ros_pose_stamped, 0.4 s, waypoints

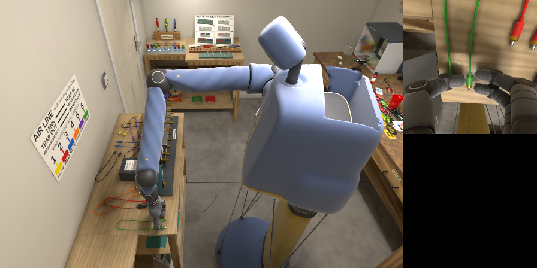R 529 299 863, -7 -2 -100, 31 -95 0, 16, tips 0 -20 156, 15 19 158, -15 19 158. Base. Camera 143 859 2076, 21 -70 -69, -96 -28 0
pose: {position: {x: 0.5290, y: 0.2989, z: 0.8633}, orientation: {x: 0.987, y: 0.156, z: -0.036, w: 0.006}}
gripper: {position: 0.0164}
thumb: {thumb_x: 0.0000, thumb_y: -0.0198, thumb_z: 0.1564}
index: {index_x: 0.0152, index_y: 0.0191, index_z: 0.1581}
middle: {middle_x: -0.0152, middle_y: 0.0191, middle_z: 0.1581}
base: {forward: 0.0000, left: 0.0000, turn_left: 0.000}

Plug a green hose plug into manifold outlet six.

pose: {position: {x: 0.5281, y: 0.2985, z: 0.8507}, orientation: {x: 0.987, y: 0.157, z: -0.033, w: 0.006}}
gripper: {position: 0.0209}
thumb: {thumb_x: 0.0000, thumb_y: -0.0226, thumb_z: 0.1592}
index: {index_x: 0.0152, index_y: 0.0207, index_z: 0.1601}
middle: {middle_x: -0.0152, middle_y: 0.0207, middle_z: 0.1602}
base: {forward: 0.0000, left: 0.0001, turn_left: 0.000}
